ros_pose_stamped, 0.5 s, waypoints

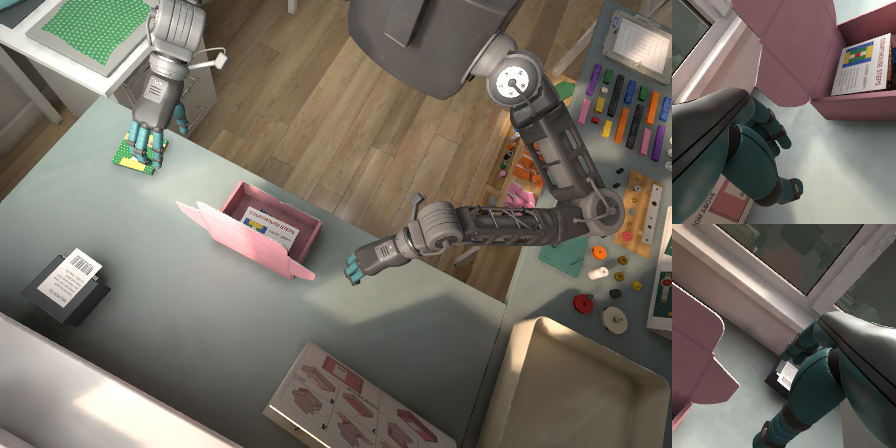R 587 -202 1094, 21 6 -98, 94 26 22, 87, tips 15 -7 124, 21 93 128, 4 97 125, -12 97 122. L 485 244 941, 11 4 -99, -82 57 -7, 36, tips 15 -21 124, 21 -72 125, 4 -72 125, -12 -73 122. Base. Camera 768 240 1814, -35 -12 -93, -61 78 13
right_pose: {position: {x: 0.5873, y: -0.2021, z: 1.0943}, orientation: {x: 0.602, y: 0.791, z: 0.088, w: 0.065}}
right_gripper: {position: 0.0866}
right_thumb: {thumb_x: 0.0152, thumb_y: -0.0067, thumb_z: 0.1243}
right_index: {index_x: 0.0209, index_y: 0.0930, index_z: 0.1277}
right_middle: {middle_x: 0.0038, middle_y: 0.0968, middle_z: 0.1252}
right_ring: {ring_x: -0.0123, ring_y: 0.0970, ring_z: 0.1215}
left_pose: {position: {x: 0.4847, y: 0.2438, z: 0.9415}, orientation: {x: -0.461, y: 0.885, z: -0.009, w: 0.058}}
left_gripper: {position: 0.0358}
left_thumb: {thumb_x: 0.0150, thumb_y: -0.0214, thumb_z: 0.1239}
left_index: {index_x: 0.0210, index_y: -0.0721, index_z: 0.1250}
left_middle: {middle_x: 0.0038, middle_y: -0.0723, middle_z: 0.1253}
left_ring: {ring_x: -0.0124, ring_y: -0.0727, ring_z: 0.1216}
base: {forward: 0.0000, left: 0.0000, turn_left: 0.000}

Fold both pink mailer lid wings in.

right_pose: {position: {x: 0.5993, y: -0.1256, z: 1.1213}, orientation: {x: 0.595, y: 0.793, z: 0.106, w: 0.080}}
right_gripper: {position: 0.0522}
right_thumb: {thumb_x: 0.0153, thumb_y: 0.0104, thumb_z: 0.1246}
right_index: {index_x: 0.0209, index_y: 0.0779, index_z: 0.1257}
right_middle: {middle_x: 0.0038, middle_y: 0.0731, middle_z: 0.1252}
right_ring: {ring_x: -0.0123, ring_y: 0.0730, ring_z: 0.1215}
left_pose: {position: {x: 0.4744, y: 0.1569, z: 0.9171}, orientation: {x: -0.291, y: 0.953, z: 0.003, w: 0.086}}
left_gripper: {position: 0.0360}
left_thumb: {thumb_x: 0.0152, thumb_y: -0.0212, thumb_z: 0.1239}
left_index: {index_x: 0.0209, index_y: -0.0722, index_z: 0.1249}
left_ring: {ring_x: -0.0124, ring_y: -0.0728, ring_z: 0.1216}
base: {forward: -0.0002, left: 0.0000, turn_left: 0.000}
